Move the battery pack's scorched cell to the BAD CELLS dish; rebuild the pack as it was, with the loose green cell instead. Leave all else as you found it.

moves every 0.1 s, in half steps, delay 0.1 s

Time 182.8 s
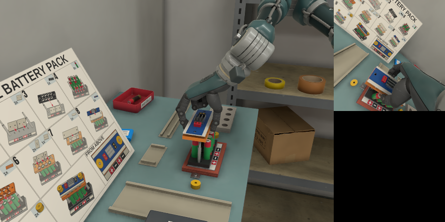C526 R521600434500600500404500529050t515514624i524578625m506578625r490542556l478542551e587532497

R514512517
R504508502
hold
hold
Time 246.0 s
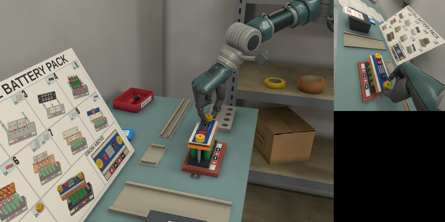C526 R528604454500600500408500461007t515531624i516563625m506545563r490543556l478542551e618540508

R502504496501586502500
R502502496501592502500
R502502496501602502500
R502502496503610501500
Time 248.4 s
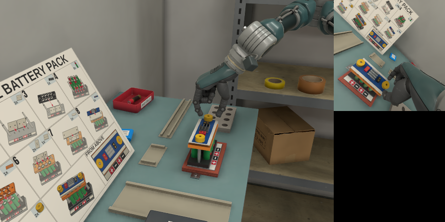C526 R528602454501600501400501507019t515523624i516571625m506543572r490541563l479539558e612542508

R501500497498414501500r500500502
R502500499497416499500r500500501
R499498498499416498500
R501500497500412500500e479536504
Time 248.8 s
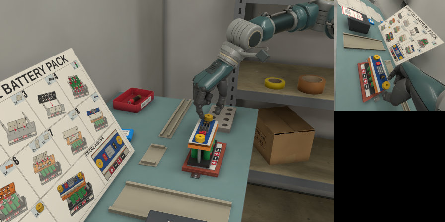C526 R528602454501600500413500450020t515523624i516571625m506544574r490540566l478539559e618546509

R501500497500408500500e464548504
R503502498500400500500
R501498497500390500500
R501498494500382500500
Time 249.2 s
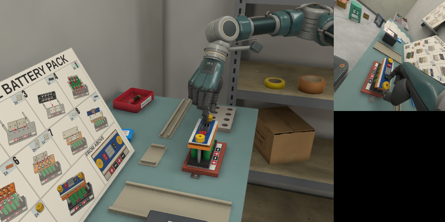C526 R528602454500600501462500408020t515523624i516571625m506544574r490540566l478539559e611553509

R502498496499380498500e397500472
R501500497499380498500
R502498499500380500500e400488458
R502498499502380499500
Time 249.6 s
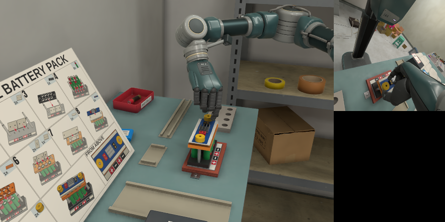C526 R528602454500600499552499414020t515523624i516571625m506544574r490540566l478539559e587553502

R502498499503380501500e419482453
R501500497502380499500e425464449
R501498497503380501500e440430446
R501498497503380501500e455408443
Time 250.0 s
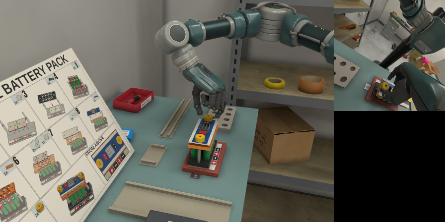C526 R528602454500600499596500471020t515523624i516571625m506544574r490540566l478539559e575550495

R503496501503382501500e471422452
R503498501502398499500
R502498499502420499500e493474483
R500500500502452499500
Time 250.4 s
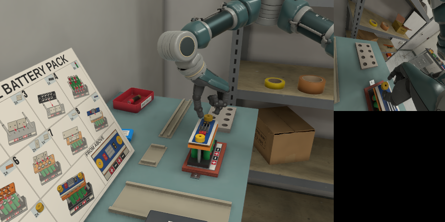C526 R528602454500600500589500545020t515523624i516571625m506544574r490540566l478539559e569536487

R501498497
R501500497500496500500
hold
hold
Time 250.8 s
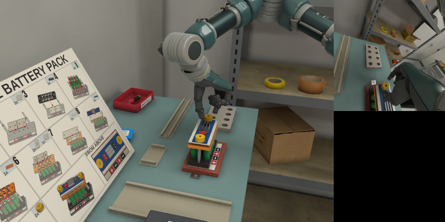C526 R528602454500600500582500558020t515523624i516571625m506544574r490540566l478539559e569534485

R499506496
R499514496t500504500i499496500
hold
R501506497t500504500i500495500
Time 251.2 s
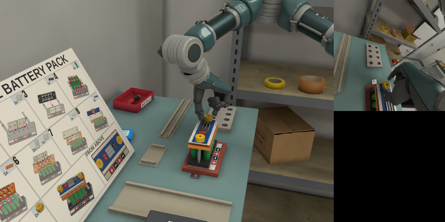C526 R528604454500600500582500558016t515525624i515568625m506544574r490540566l478539559e568535485

Rt500503500i500495500
R502500499500504500500t500503500i500495500
R502500499500522500500t500503500i500499500e500500500
R501500497500548500500t500503500
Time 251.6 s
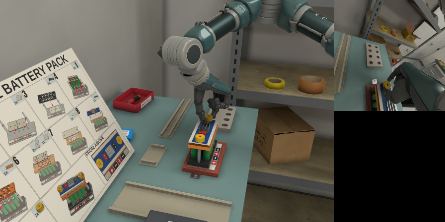C526 R528604454500600500583500556011t515528624i515565626m506544574r490540566l478539559e568535485

R501500497501580502500t500504500e506508508
R502500499501604502500t500502500i501494499
R502500499500618500500t501506498i502489497m500500498r500500498l501500498e529514529
R503500498498620501500t502512496i502485495m500500497r500500497
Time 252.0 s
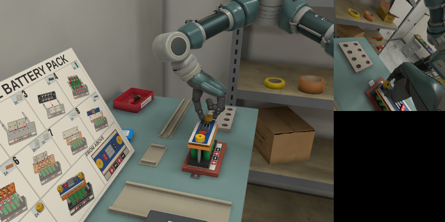C526 R528604454500600501600500500009t515530624i516564626m506544574r490540566l478539559e569536487

R501498497499620503500t502513496m500500497r500500497l501500497e555506543
R501498497501618502500i502486496m500500497r500500497
R501498497501620502500i502487496m500500497r500500497l501500498e581522554
R502500496501620502500m500500497r500500497l500500498
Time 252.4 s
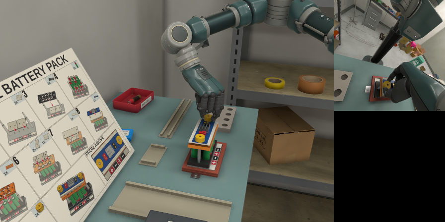C526 R528604454500600501567500426008t515531624i516563625m507544570r490540562l479539556e580538495

R503500498499620503500m500500497r500500497l500500498
R502500496499618503500
R502500496499618503500t502513496m500500497r500501498l500501498
R502500496501614502500
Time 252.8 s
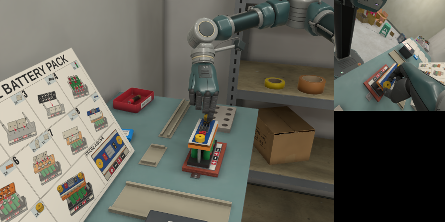C526 R528604454500600500490500401008t515531624i516562625m507544567r490540559l479539553e599542505

R502500496501602502500m500500497r500501498l500501498
R501500494501590502500e557480503
R502500496501584502500
R502498496501578502500m500501499r499502499l500501499
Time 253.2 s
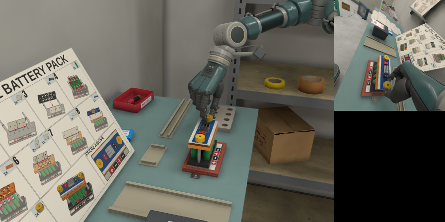C526 R528604454501600500428500431008t515531624i516562625m507544563r491541557l478541551e614541508

R502500496503574501500e516498502
R501500494503572501500e502518506
R502500496503578501500e487526506
R501498497504586502500
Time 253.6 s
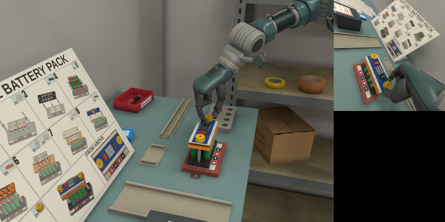C526 R528604454501600499401501483008t515531624i516562625m507545563r490543556l478542551e617541508

R499498496504594502500
R499498496503602501500
R499496496501610502500
R498496497503616501500e383458450
